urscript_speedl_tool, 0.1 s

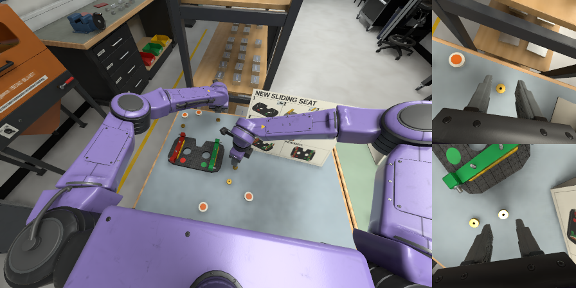R 95 581 282, 0 100 0, 53 0 85, 42. L 14 578 593, 2 87 50, 100 0 -3, 42. Base. Head 9 58. Camera 676, 0 85 53, 100 0 0

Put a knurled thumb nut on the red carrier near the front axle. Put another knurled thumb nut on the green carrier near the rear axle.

speedl(in_tool([-0.002, -0.009, 0.127, 0.00, 0.00, 0.00]), a=5) # right
rq_move(140) # right
speedl(in_tool([-0.065, -0.003, 0.116, 0.00, 0.00, 0.00]), a=5) # left
rq_move(140) # left
set_base([0.000, 0.000, 0.00])
set_head([0.00, 0.00])
